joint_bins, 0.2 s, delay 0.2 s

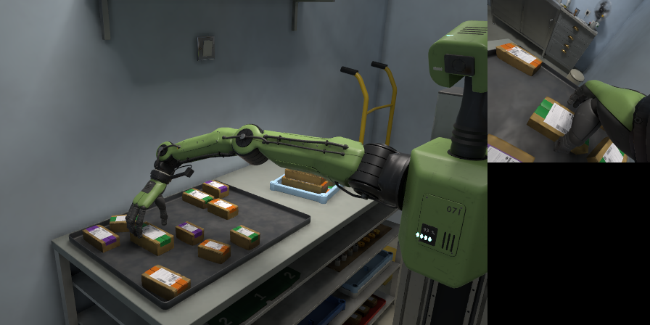R joints -53 94 29 66 92, 290 -741 822, -1 4 -100, 100 8 0, 78, tips 15 0 125, 21 93 126, 4 93 125, -13 94 121. Torso joints 559. Base. Camera 904 241 1438, -67 -66 -34, -70 71 2

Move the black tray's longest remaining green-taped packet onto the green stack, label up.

128 126 132 123 126 207 128 128 128 128 128 128 128 128 128 128 128 128 128 128 128 128
